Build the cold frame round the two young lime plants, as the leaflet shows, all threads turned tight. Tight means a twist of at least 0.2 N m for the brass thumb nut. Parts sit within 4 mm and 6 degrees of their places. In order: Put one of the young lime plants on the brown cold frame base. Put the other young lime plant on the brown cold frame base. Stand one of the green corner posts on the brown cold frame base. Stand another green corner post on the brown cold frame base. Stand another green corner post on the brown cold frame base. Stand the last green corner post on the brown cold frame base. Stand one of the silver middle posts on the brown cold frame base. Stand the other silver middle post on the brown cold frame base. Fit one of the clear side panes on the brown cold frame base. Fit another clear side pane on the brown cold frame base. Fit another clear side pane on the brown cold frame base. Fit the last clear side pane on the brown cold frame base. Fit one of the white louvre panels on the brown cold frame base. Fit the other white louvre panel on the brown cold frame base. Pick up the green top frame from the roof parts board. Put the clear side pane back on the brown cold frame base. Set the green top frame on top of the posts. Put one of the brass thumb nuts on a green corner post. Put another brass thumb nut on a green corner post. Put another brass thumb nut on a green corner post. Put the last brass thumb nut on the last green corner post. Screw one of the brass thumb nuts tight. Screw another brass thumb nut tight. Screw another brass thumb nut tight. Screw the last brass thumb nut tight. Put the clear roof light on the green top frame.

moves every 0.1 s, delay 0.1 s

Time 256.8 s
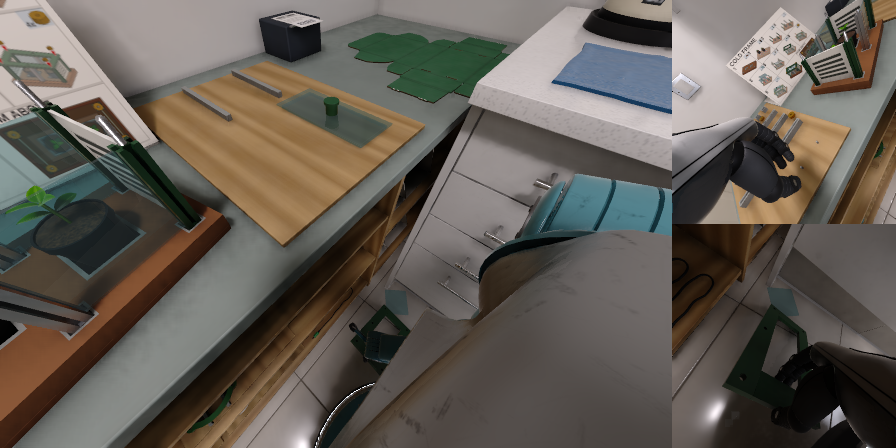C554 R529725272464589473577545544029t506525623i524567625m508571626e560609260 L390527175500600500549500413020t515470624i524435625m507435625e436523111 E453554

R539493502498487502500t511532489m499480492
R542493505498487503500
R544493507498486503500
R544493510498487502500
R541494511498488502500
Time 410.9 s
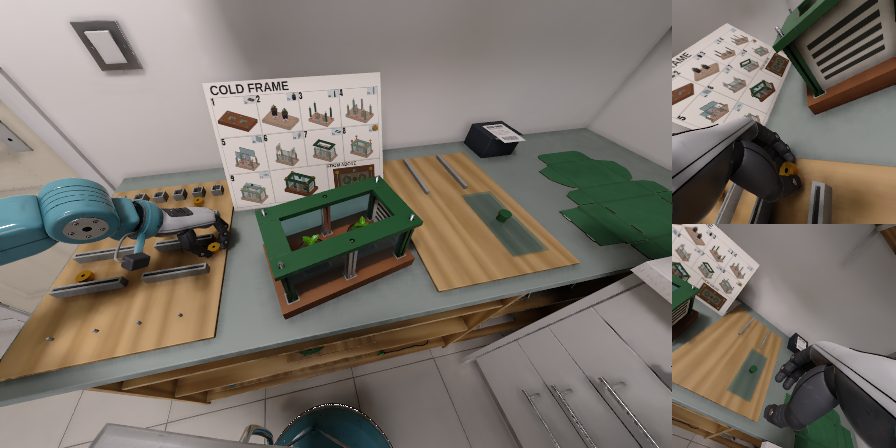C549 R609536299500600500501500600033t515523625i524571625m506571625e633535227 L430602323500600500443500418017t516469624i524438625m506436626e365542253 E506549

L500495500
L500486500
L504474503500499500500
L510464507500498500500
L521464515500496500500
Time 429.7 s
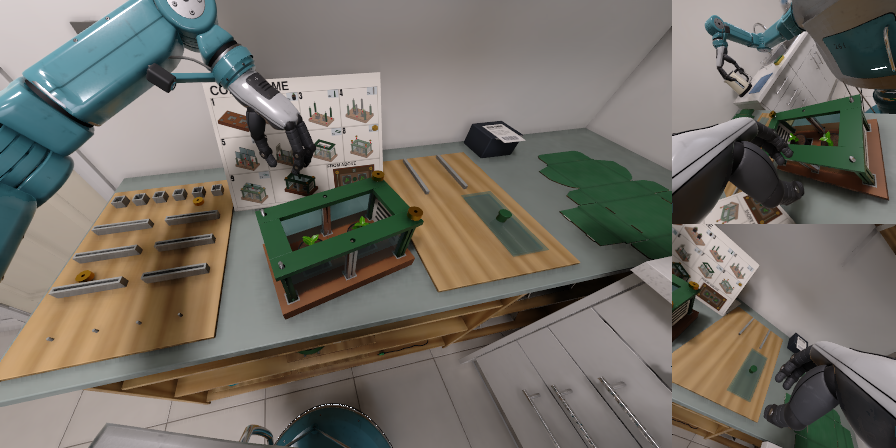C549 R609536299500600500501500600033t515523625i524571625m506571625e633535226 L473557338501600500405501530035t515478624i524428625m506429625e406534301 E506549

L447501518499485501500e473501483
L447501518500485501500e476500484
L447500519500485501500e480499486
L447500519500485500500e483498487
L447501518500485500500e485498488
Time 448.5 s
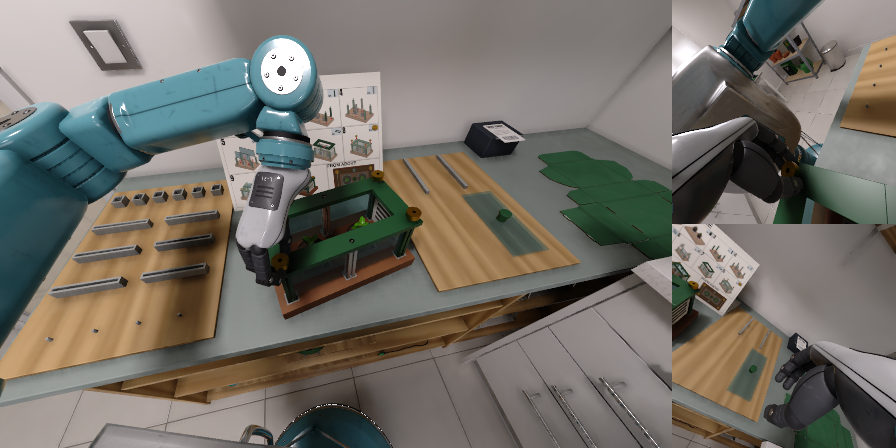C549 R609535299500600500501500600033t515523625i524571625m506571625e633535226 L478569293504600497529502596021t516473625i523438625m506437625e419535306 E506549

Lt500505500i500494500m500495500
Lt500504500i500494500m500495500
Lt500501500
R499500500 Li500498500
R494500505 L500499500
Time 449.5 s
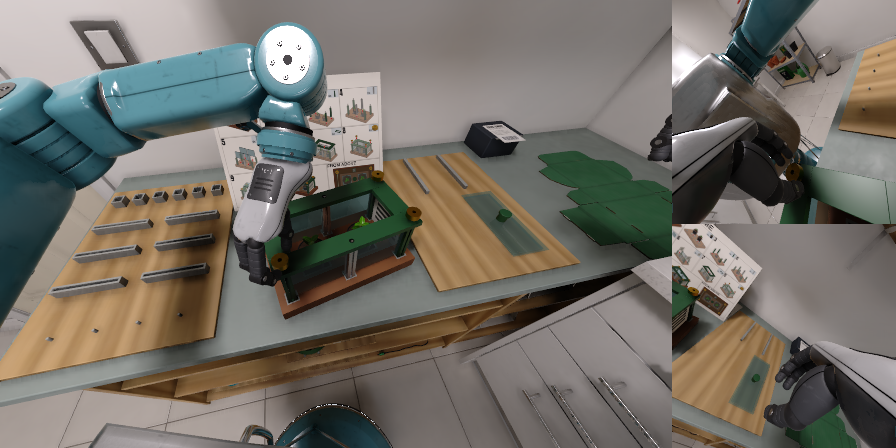C549 R600537307500600500501500600033t515523625i524571625m506571625e631537239 L478566293503600497531502595033t515477625i524429625m506430625e420528306 E506549

R460511535 L504477509500494500500
R460513536 L506488513500487501500
R460514535 L507496517500484501500
R460514534 L509499520500482501500
R461515534 L510501521501481500500e501498500
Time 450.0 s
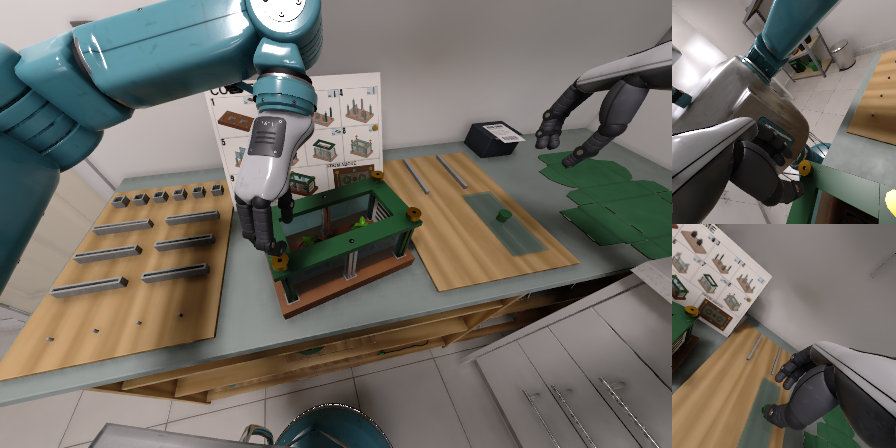C549 R579544325500600499501501600033t515523625i524571625m506571625e621539262 L480556299503600497516502599033t515477625i524429625m506430625e422523305 E506549

R462519533 L510501522501482500500e502497500
R466524530 L510501522500482501500e503498500
R471528525 L511501522500481501500
R482526516 L511501522501481501500
R492522507 L510500522501482500500
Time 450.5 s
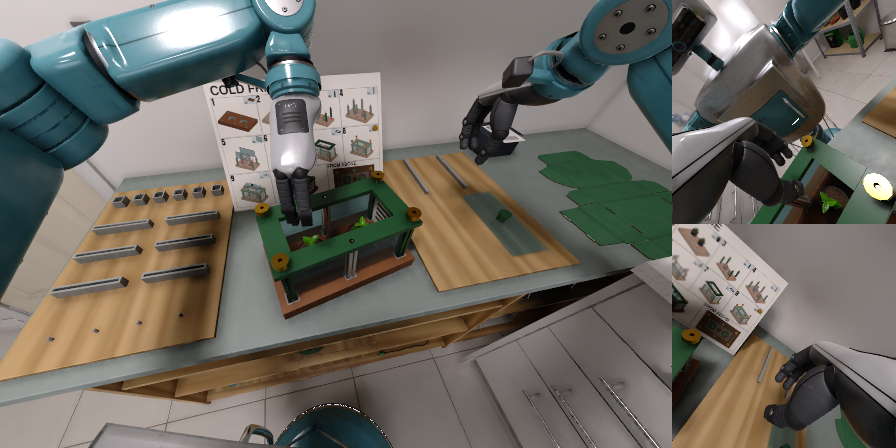C549 R560555342500600499501501600033t515523625i524571625m506571625e608543277 L486557310502600498482502598033t515477625i524429625m506430625e423522305 E506549

R498513502 L510500522500482500500
L511501522500481500500
L511501522501482501500
L510501522501482501500
L512501525500482501500
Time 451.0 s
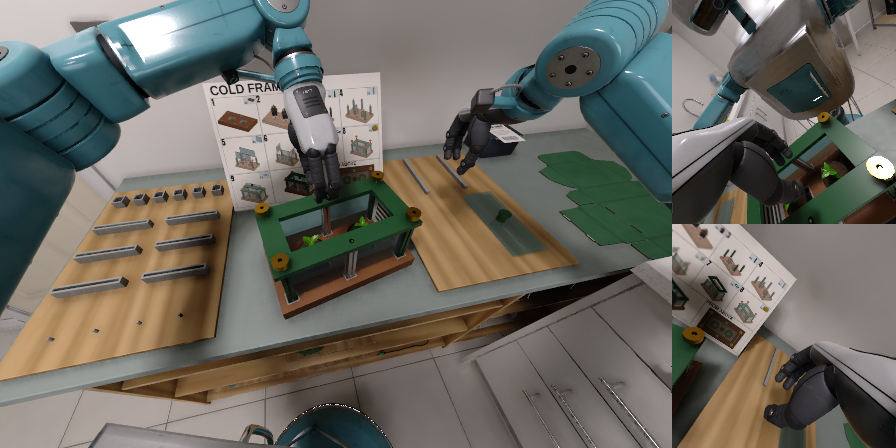C549 R558561344500600500501500600033t515523625i524571625m506571625e607547277 L491557321502600499453502588033t515477625i524429625m506430625e426523306 E506549

L513502527500482500500
L511504524501482500500
L509505519501482501500
L505506513500486501500
L504508507500491500500
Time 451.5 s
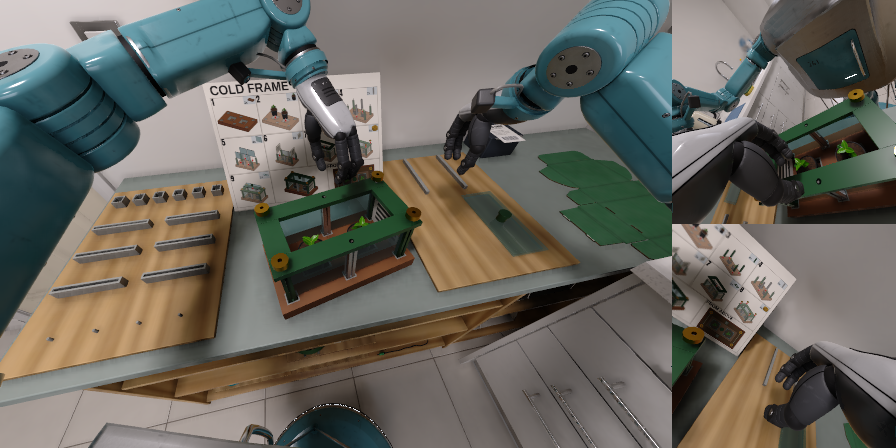C549 R558561344500600500501500600033t515523625i524571625m506571625e607547277 L497558333500600500427500569033t515477625i524429625m506430625e431524307 E506549

L502506503
L500502501501498500500
hold
hold
hold
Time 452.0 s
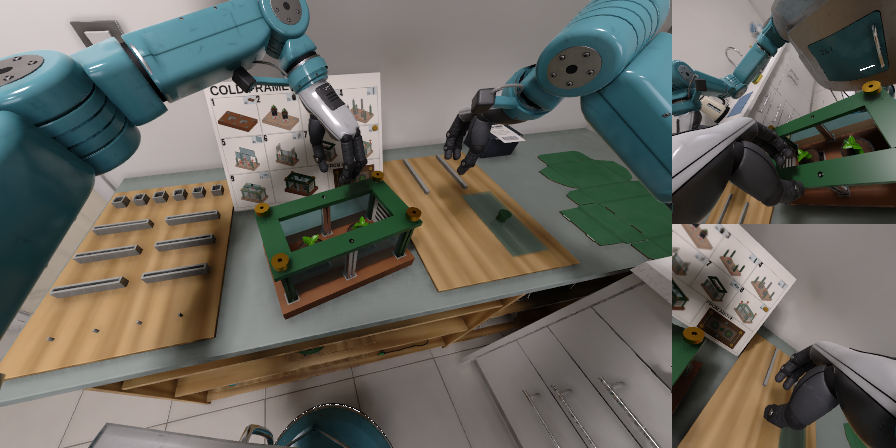C549 R558561344500600500501500600033t515523625i524571625m506571625e607547277 L498561336499600500419500559033t515477625i524429625m506430625e430525307 E506549

B499499504
B496497516
B491495533
B487492549
B485490559
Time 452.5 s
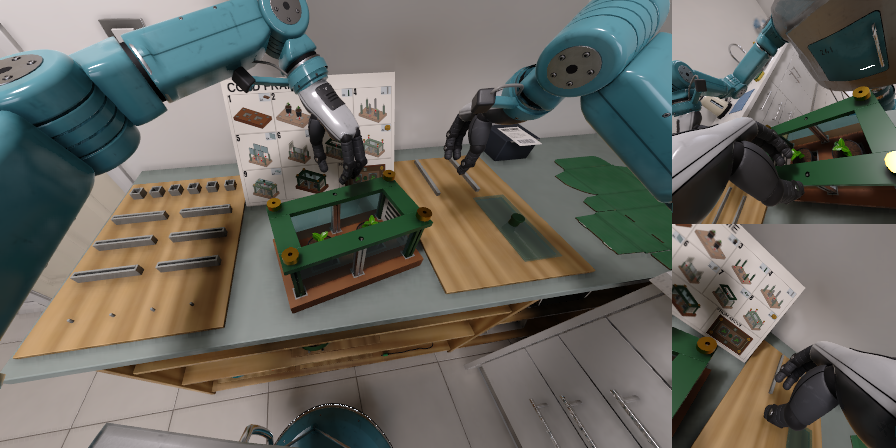C549 R558561343500600500501500600033t515523625i524571625m506571625e608547276 L498561336500600500419500559033t515477625i524429625m506430625e431524309 E506549

B484490563
B485491559
B487492549
B491494535
B496497517
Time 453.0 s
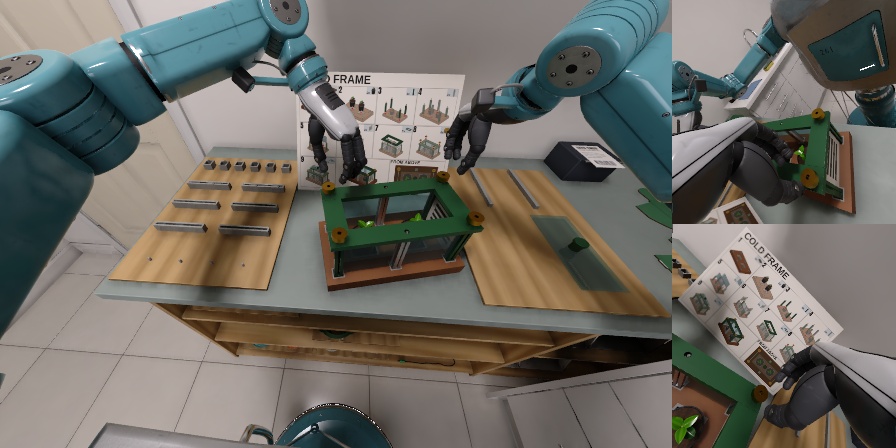C549 R558561344500600500501500600033t515523625i524571625m506571625e608547276 L498561336500600500419500559033t515477625i524429625m506430625e431525309 E506549

hold
hold
hold
hold
hold
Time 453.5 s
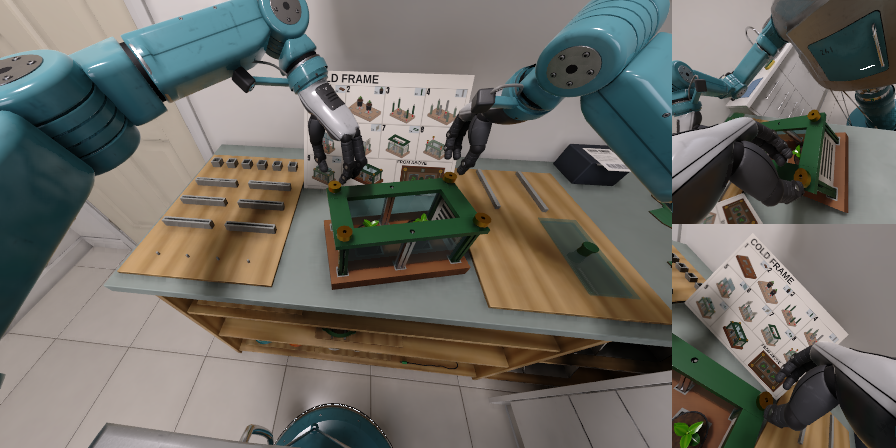C549 R558561344500600500501500600033t515523625i524571625m506571625e607547277 L498561336500600500419500559033t515477625i524429625m506430625e430525307 E506549

hold
R500498500500498500500 L500498500500498500500
R500495500500495500500 L499496500500494500500
R500496500500489500500 L499496500500489500500
R500498500500485500500 L499498499500485500500
R500500500500483500500 L500500500500483500500
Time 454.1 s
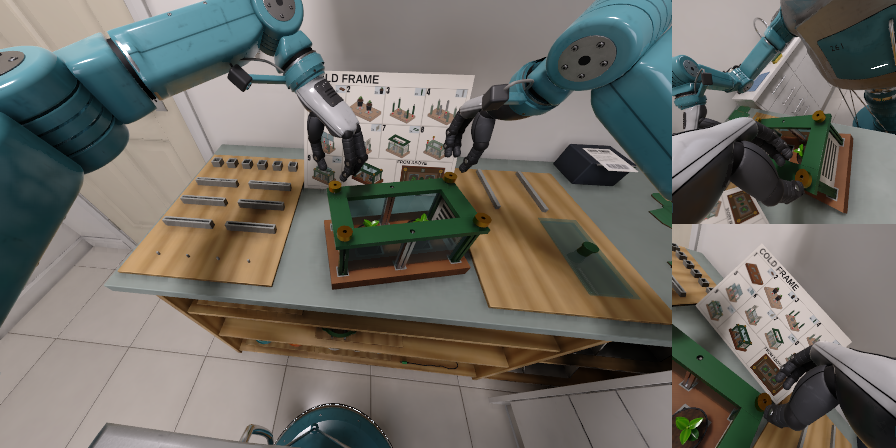C549 R558559343500600500490500599033t515523625i524571625m506571625e608546277 L498560336500600500413499550033t515477625i524429625m506430625e427524306 E506549

R500500500500483500500 L500500500500483499500
R500501500500483500500 L500500500500483499500
R500500500500482500500 L499500500500483500500e484493494
R500500500500482500500 L499500500500483500500
R500500500501483501500 L500500500500484500500
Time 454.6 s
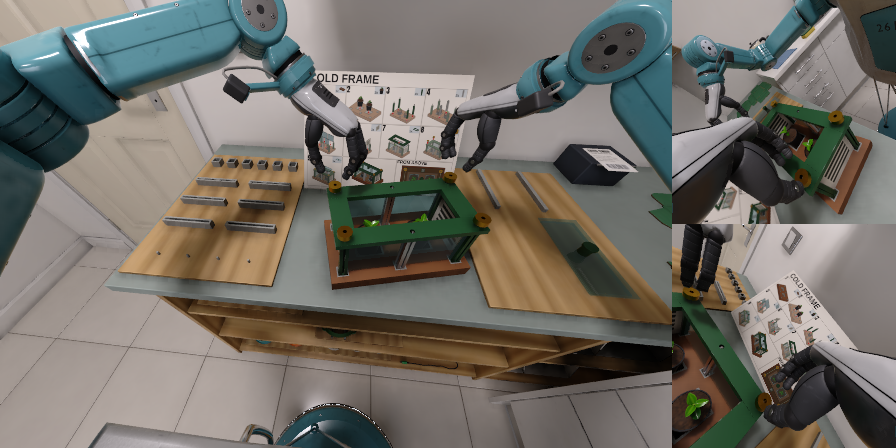C549 R558560344500600500459500591033t515523625i524571625m506571625e609548275 L498560336500600500402500520033t515477625i524429625m506430625e418522304 E506549

R500503500500488500500 L500503499499487499500
R500506500500492500500 L499505500499491499500
R499511500 L499510500500496500500
R500513500 L500513500
R500509500 L500510500
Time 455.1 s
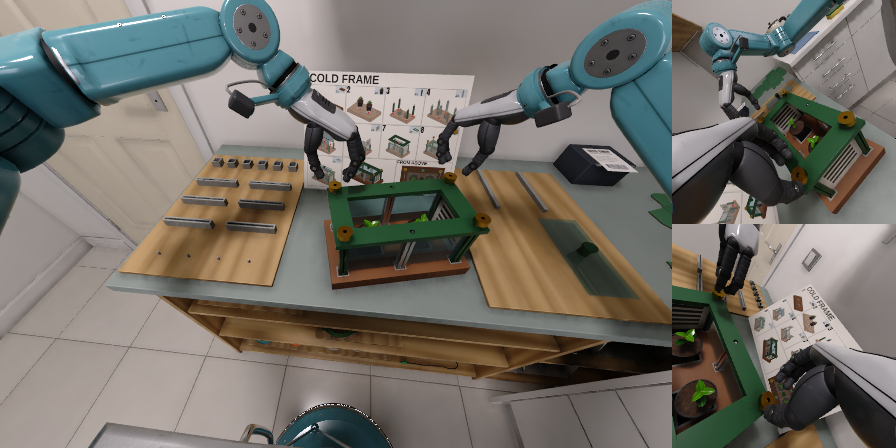C549 R558563344500600500444500583033t515523625i524571625m506571625e610549274 L498563336500600500400500503033t515477625i524429625m506430625e414521303 E506549

hold
hold
hold
hold
R501504500t500501500i500499500 L502503500t500499500i500501500
R501507499500498500500 L503507500500499500500e501498500
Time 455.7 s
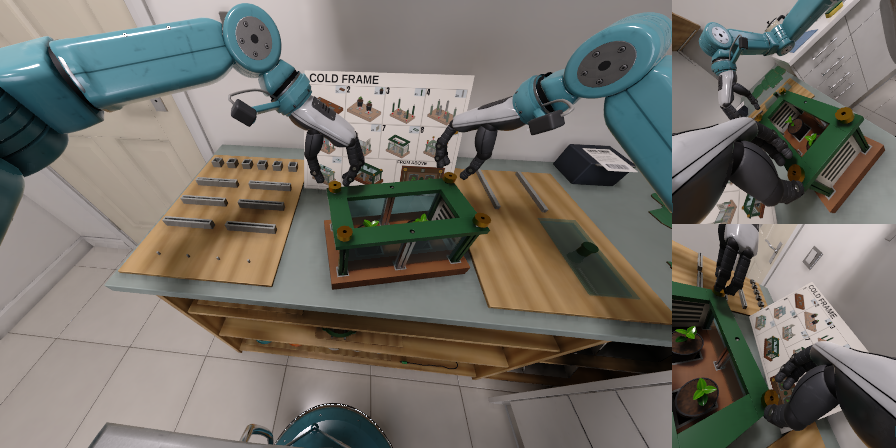C549 R558564344500600500445500583033t515523625i524571625m506571625e610551274 L497565336500600500400500504033t515477625i524429625m506430625e413523303 E506549

R501509499500492500500 L502509500500492500500
R500508500500485500500 L501507500500483500500
R499504500500480500500 L500504499500472500500e490478490
R499501500500478500500 L500502499500463500500e494467487
R500500500500478500500 L500500499500459500500
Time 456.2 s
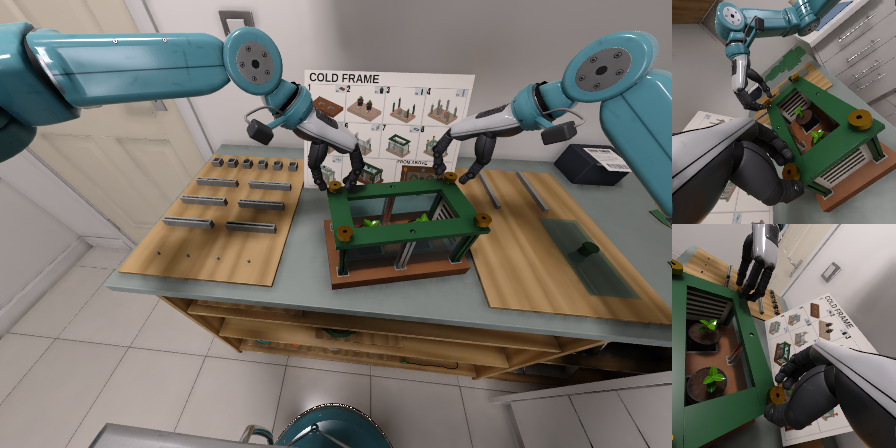C549 R558568343500600500427500568032t515524625i524570625m506571625e610552274 L498568336500600500404500473032t515477625i524430625m506430625e411518301 E506549

R501501500500478500500 L501500499500458500500
R500500500500479500500 L501500499499458500500
R500500500500477500500 L501500499499455500500e521480497
R500500501500474499500 L500500500500449500500
R500501501500472499500t500502500i500499500 L501500501501445500500t500497499i500501500m500501500
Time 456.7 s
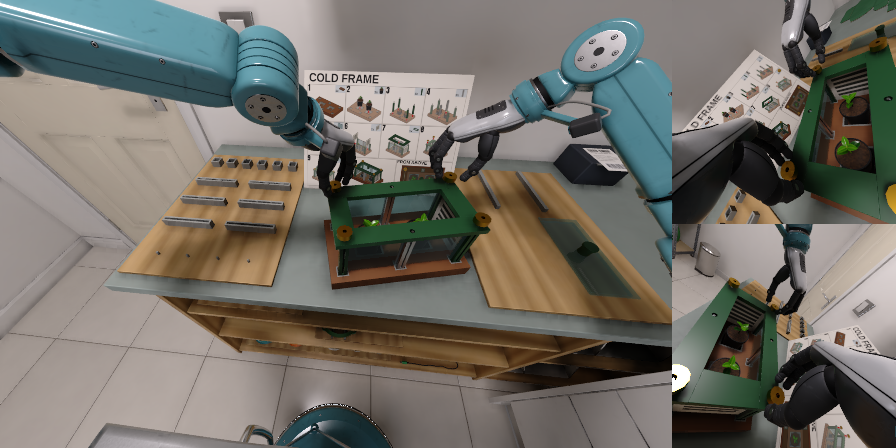C549 R558568343500600500406500533032t515524625i524570625m506571625e605551278 L498568336499600499451499413032t515477625i524430625m506430625e416501296 E506549

R500500500500472500500t500506499i500497500m500498500 L501500501500444500500t500493498i500503499m500502499
R500501500500471500500t500505500i500495500m500495500 L501501500500443500500t500495500i500505500m500505500
R500502501500471499500t500504500i500495500 L501502500500442500500e556497500
R500503500500473499500t500503500i500495500m500495500 L501503500500450501500t500498501i500503501m500504501
R499503500500476500500t500504500i500495500m500495500e479482510 L501504499499465501500t500496500i500505500m500505500
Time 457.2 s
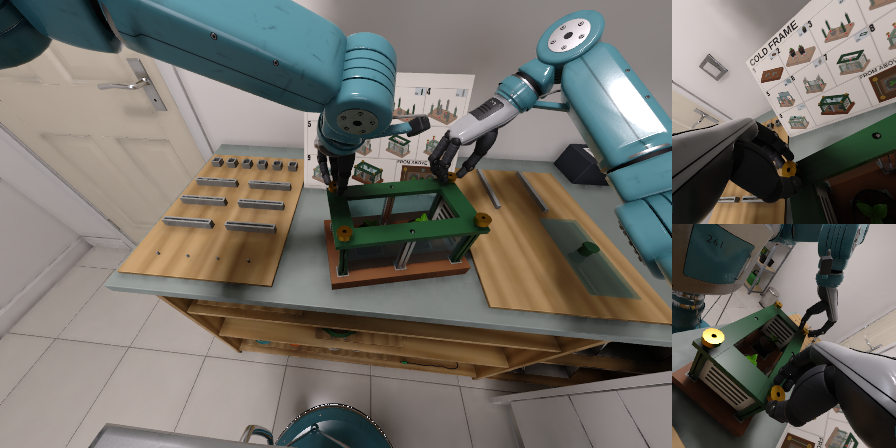C549 R558568343500600500401500486023t515528624i524565625m506567625e594545286 L498568336501600500539500408023t515471624i524434625m506434625e441496296 E506549

R499503500500486500500t500499500i500494500m500498500 L500504498499483501500t500501500i500503500m500505500
R500501501500499499500i500496500m500501500 L500502499500498500500t500497499i500502499m500501499
R501501500500517499500t500506498i499498499m500498499 L501502499500517500500t501490497i499503498m500503498
R501501500500537500500t500513496i499497498m500495498e539518478 L500501500499537500500t502484495i499506498m500505497
R500500500500550500500 L500500499500550500500i499507498e454497500
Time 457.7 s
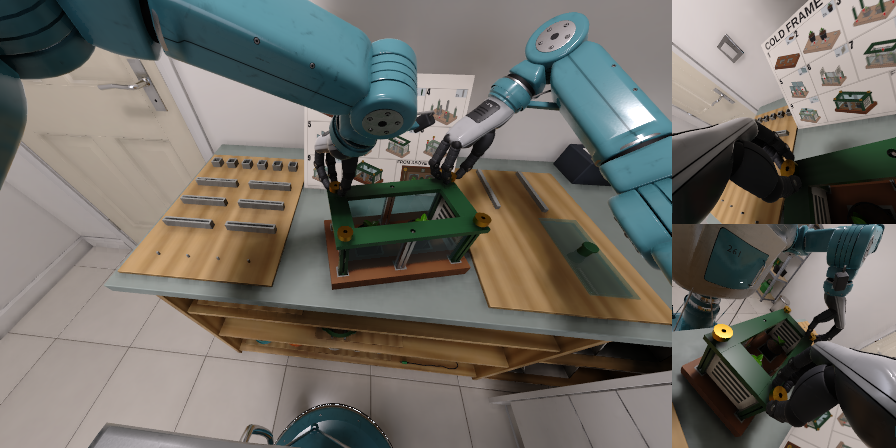C549 R558569344501600500402501481018t515529624i524560625m506564625e591542288 L499569336500600500553500415019t515470624i524436625m506437625e447498296 E506549

R500500499500554500500t502512497i499496499m500494498 L500500499500554499500t501487496
R500500499501555501500t502513497i499495499m500493498 L500500499500554499500t500488497i499508498e449509500
R500500499501555501500i499494498m499492497 L499500500500554499500
R500500499501553501500t502513496 L499500499500552500500
R499500500501548501500 L499500500500548500500e466520500
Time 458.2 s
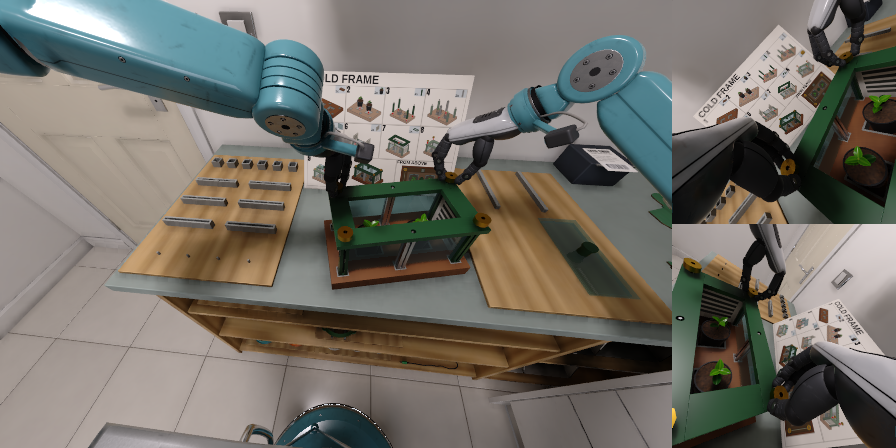C549 R558570343501600500423501564017t515531624i524561625m506565625e610549274 L498570336500600500468500405018t516469624i524436625m506437624e422501297 E506549

R500500500500544501500 L500499501500544499500
R500500500500543501500 L500499501500543499500
R499500500500542501500 L500499501501542500500e489543512
R499500500500544501500 L500499501501544500500e497557516
R499500500500549500500 L499500501500549500500
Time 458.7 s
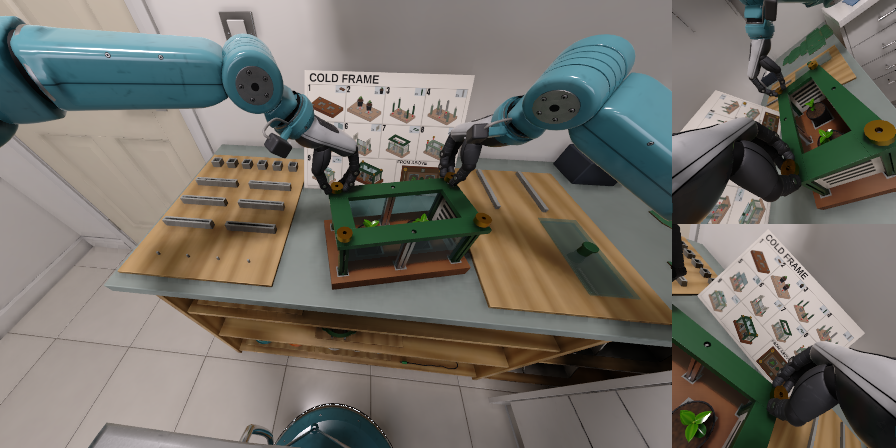C549 R558569343500600500502500600016t516531624i524560625m506564625e611548274 L498569336500600500406500465018t516469624i524436625m506437624e410515299 E506549

R499500500500553500500e472482525 L498500501500553500500
R499500499499554500500e470467524 L500500500501555500500
R500500500499554500500e467458522 L501500500501555500500
R499501500500554500500e464451518 L501500500500555500500
R500500500500547499500t500507498i499497499m500496498e465454513 L501500500500547500500t500493498i499504499m500503499
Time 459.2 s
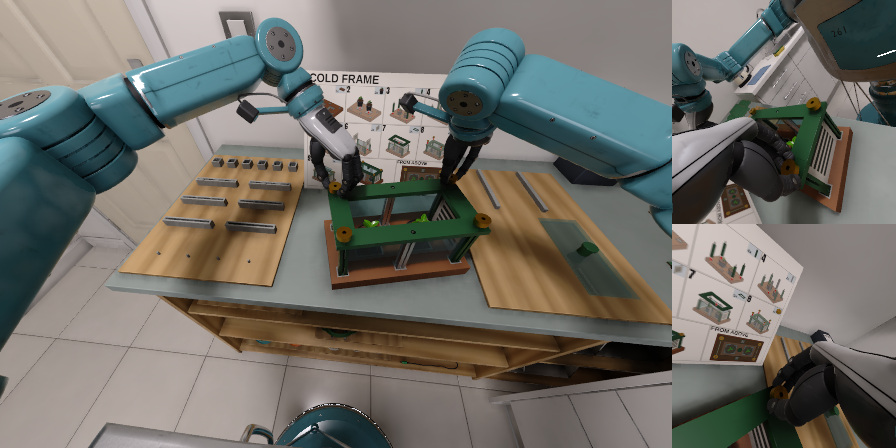C549 R558570343500600499582501557016t516531624i524560625m506564625e597536285 L498570336501600500417500556018t516469624i524436625m506437625e424532307 E506549

R501499499500531499500t500501500i500499500m500499500e476472507 L501500499500531501500t500499500i500501500m500501500
R500499499500515500500t500499500i500501500m500501500 L500500499501515502500t500501500i500499500m500499500
Rt500499500i500502500m500502500e497496500 L500500500501506502500t500501500i500498500m500498500
Rt500499500i500502500m500502500 Lt500502500i500498500m500497500
Rt500498500i500503500m500503500 Lt500502500i500497500m500497500
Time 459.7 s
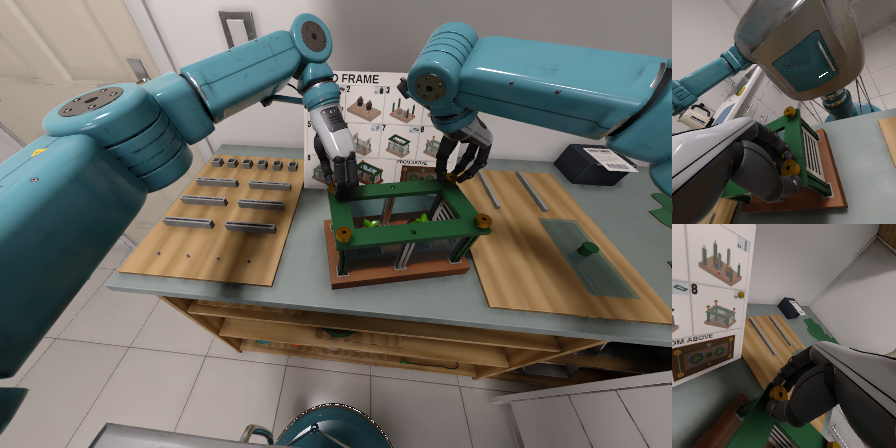C549 R558569343500600500598500520021t515529624i524563625m506566625e586524289 L498570336500600499446501584022t516471624i524434626m506435625e442531308 E506549

R500500500500500500500t500495500i500508500m500504500 Lt500505500i500496500m500496500
Rm500503500 Lt499504500
Lm500497500
Ri500501500
R500500500500499500500 L500499500500498500500t500501500
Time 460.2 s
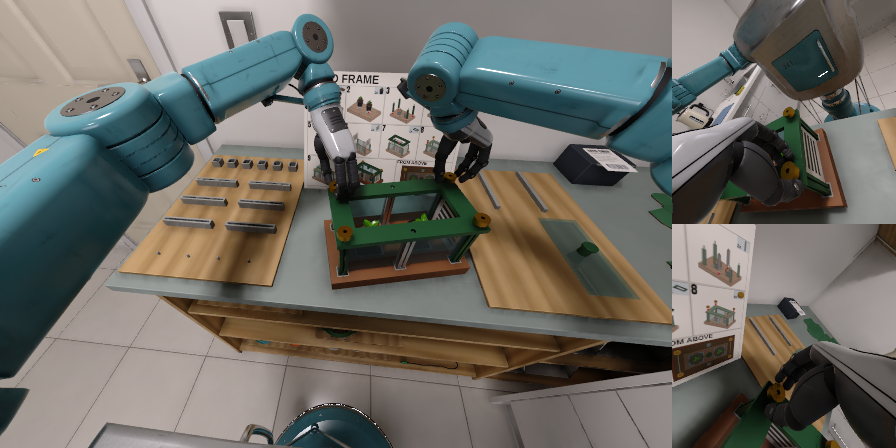C549 R558569343500600500598500520031t515524624i524571625m506570625e586523289 L498570336500600500446500584031t515476624i524430626m506430625e442531308 E506549

R499498500500492500500e504489496 L500497500500492500500
R499495500500482500500e512482490 L500495500500483500500
R500495500500468500500e524484484 L499496500501468500500
R501498500500456500500e535493479 L500497500501455500500e447496494
R501500499500449500500 L499499499500449499500
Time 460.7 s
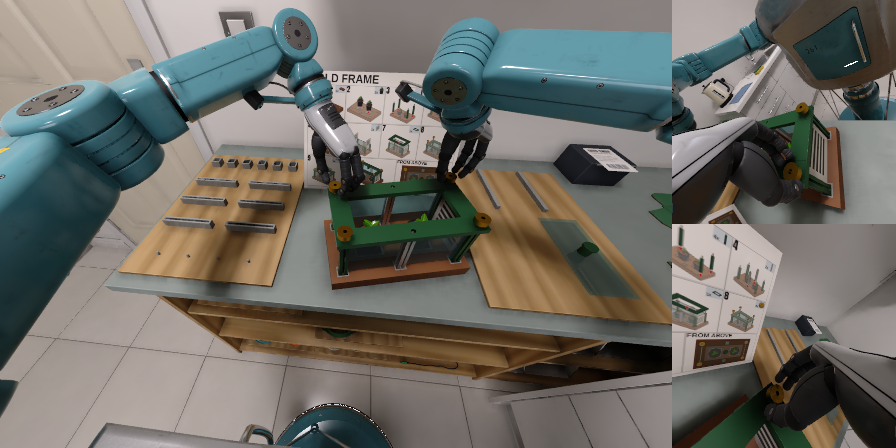C549 R558568343500600500585500552032t515524624i524570625m506570625e591518285 L498568337499600501421499561032t515476624i524429626m506430625e433531308 E506549

R501500499500448501500 L500499499499448499500e451487486
R501500500500449501500 L500500499499449499500
R501500500500451501500e532509474 L501500499500450499500
R501500500500453501500 L501500499500453499500e486465486
R501499500500455501500 L500500499500455499500
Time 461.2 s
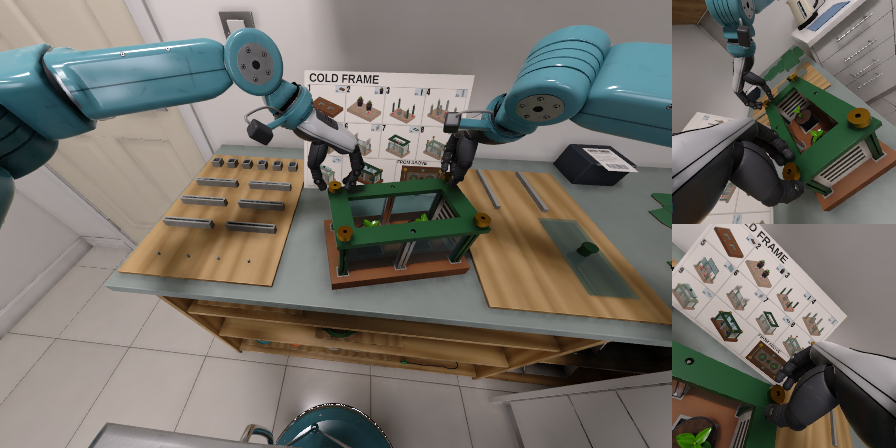C549 R558568343500600499519501598032t515524624i524570625m506570625e610521272 L498568336499600500402499482032t515476624i524429626m506430625e411523302 E506549

R501500501500456501500 L500501499499456499500
R501500502500456500500 L501500500499456499500
R501500501501455500500 L501500500500454500500
R501500501500453500500 L501500500500452500500e533475499
R501501501500451500500 L501500500500450500500t500498500i500502500m500502501
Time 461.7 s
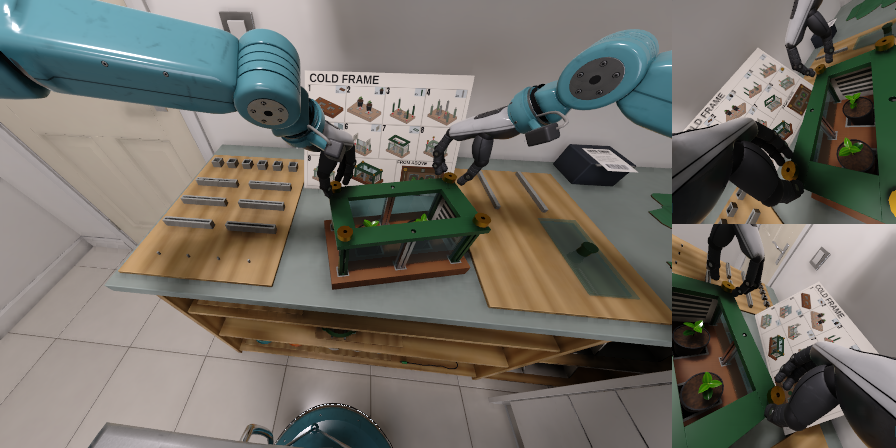C549 R558568343501600500435500576032t515524624i524570625m506570625e616528268 L498568336500600500453500412032t515476624i524429626m506430625e415507298 E506549

R500501501500449500500t500504500i499498500m500498500 L500501501500449500500t500496499i500503499m500501500
R499502500500448500500t500502500i500498500m501497500 L500502501500448500500t500497500i500503500m500502500e549489501
R499502500500447500500t500504500i500496500m501495500 L501502500499447501500t500496500i500505500m500505500
R499502500500450500500t500504500i500496500m500495500 L501502500499450501500
R499503500500462500500i500496500m500495500e460495525 L501503499499462501500t500497500i500505500m500505500
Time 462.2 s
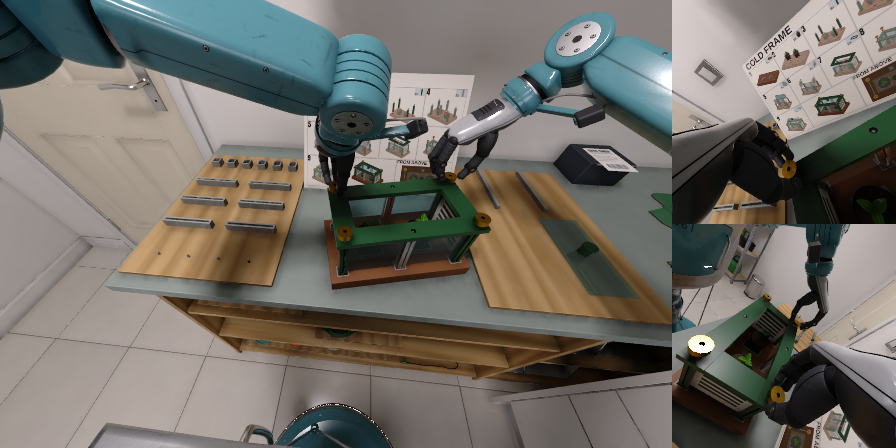C549 R558568343499600500400499493025t515527624i524567625m507566625e603533281 L498568336500600500543500410023t515472624i524434625m506434625e438500298 E506549

R499503500500476499500t500504500i500495500m500495500 L500504499500476500500t500496500i500505500m500505500
R500501500500493498500t500499500m500501500 L500502499500493500500t500498499i499501499m500501499
R500501500500509499500i500495500 L500502499500509500500t501492498i499503499m500503498
R501501500500529499500t499499500i500495500 L500502499500530500500t502487496i499505498m500505497e476494499
R501501500500545499500t500503499i500500499m500498499 L500501499500546500500t501487496i499507498m500506498
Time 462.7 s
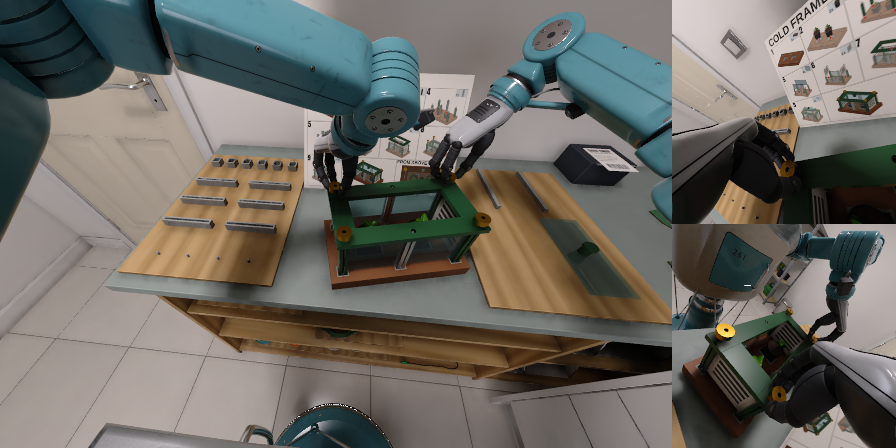C549 R558569343500600500403500476021t516527624i524561626m506565625e594532287 L499569336500600500558500418019t516470624i524436625m506436625e446501299 E506549

R501500499500553500500t500508499i499499499m500495499 L500500499500553500500t500487497i499508498
R500500500500555501500t501512497i499498499m500493498e540494465 L500500499500554500500t500488497e449508500
R500500500501553501500t501514496i499495498m499492497 L500500500500552500500
R500500499501551501500i499495498m499492497 L499500500499550499500e457517498
R500500499501548501500i499495499m499491497 L499500500499548499500
